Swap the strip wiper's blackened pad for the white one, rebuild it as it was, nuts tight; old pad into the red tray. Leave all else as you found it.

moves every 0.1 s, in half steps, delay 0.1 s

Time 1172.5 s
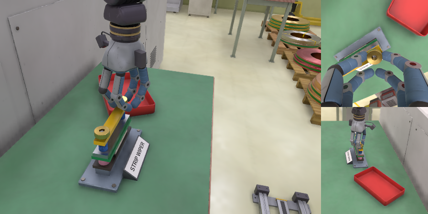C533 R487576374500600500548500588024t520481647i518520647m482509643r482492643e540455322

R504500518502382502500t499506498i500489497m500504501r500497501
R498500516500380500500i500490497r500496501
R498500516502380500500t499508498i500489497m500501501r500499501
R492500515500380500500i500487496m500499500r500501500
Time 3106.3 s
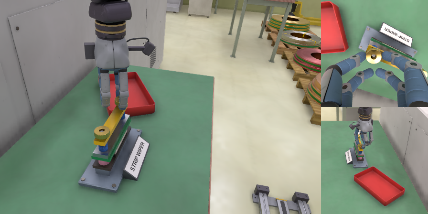C533 R479576375500600500510500400029t519477647i518522647m482510643r482490643e535458324

R504502518500616500500i500506500m500515503r500485503
R508500515500616500500t500497500i500503500m500512502r500488502
R512500513498616500500t500501500m500507501r500493501
R514500513498616500500m500504501
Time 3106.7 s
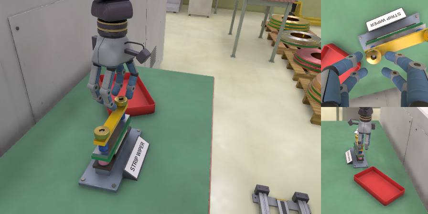C533 R480576378500600500442500418042t519470647i518528647m482524646r482476646e535458325

R515500508500616500500
R517500504500616500500
R518500502498616500500m500501500
R518500500498616500500
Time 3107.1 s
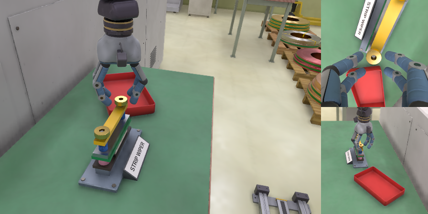C533 R483576380500600500400500496041t519471647i518528647m482527647r482473646e537458326

R516500496498616500500
R515500490500616498500r500499501
R513500488500616498500
R510500485500616500500r500499500
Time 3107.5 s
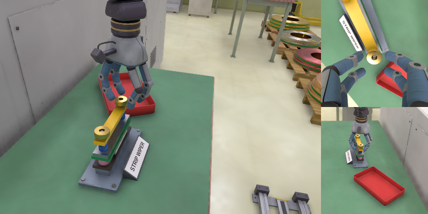C533 R486576379500600500422500562041t519471647i518528647m482528647r482473646e539457325

R508500483498616500500
R504500481498616500500
R500500484498616500500
R498500484500616500500
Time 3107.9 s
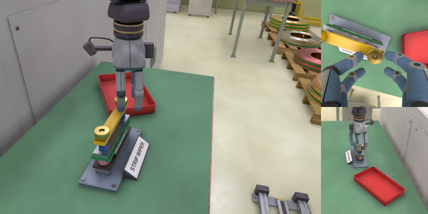C533 R488576376500600500501500600041t519471647i518528647m482528647r482472647e540455322

R494502485500616500500
R490500485500616500500
R486500487498616500500
R485500490498616500500
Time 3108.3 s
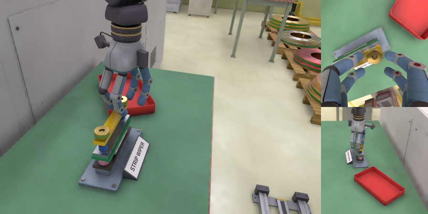C533 R487576373500600501566500575041t519471647i518528647m482528647r482472647e540455321

R483502494498616500500
R483500496498616500500
R482500500498616500500
R482500504500616498500
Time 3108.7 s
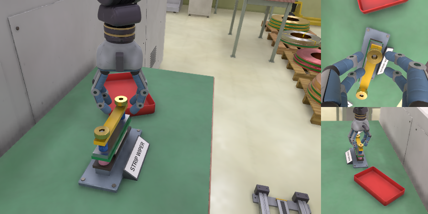C533 R483576371499600500600501493041t519471647i518528647m482528647r482472647e538455321

R486500504500590498500
R494500503500548500500
hold
hold
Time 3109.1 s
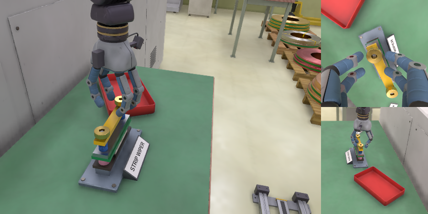C533 R481576372500600500583500445041t519471647i518528647m482528647r482472647e537456321

hold
Rt500505500i500496500m500496500r500503500
Rt500506500i500495500m500495500r500507500
Rt500506500i500495500m500495500
Rt500506500i500495500m500495500
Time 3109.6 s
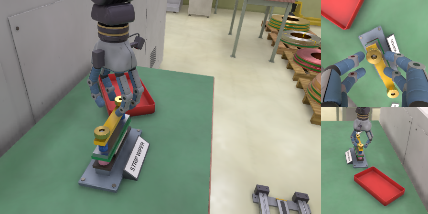C533 R481576372500600500583500445035t519475647i518526647m482525647r482474647e537456321

Rt500505500i500495500m500495500r500505500
Rt500502499i500498499m500498499r500501499
Rt500505498i500494498m500495498r500506498
Rt500509496i500489496m500490496r500510496
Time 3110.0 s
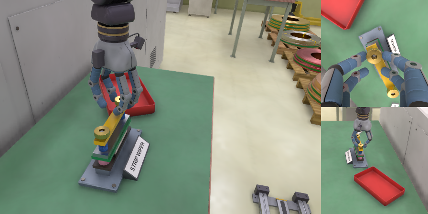C533 R481576372500600500583500445027t519478647i518522647m482520646r482480646e537456321

Rt500512496i500486495m500487496r500513496
hold
R500500500500496500500t500512496i500485495m500493498r500507498
R502500498500486500500m500497499r500503499
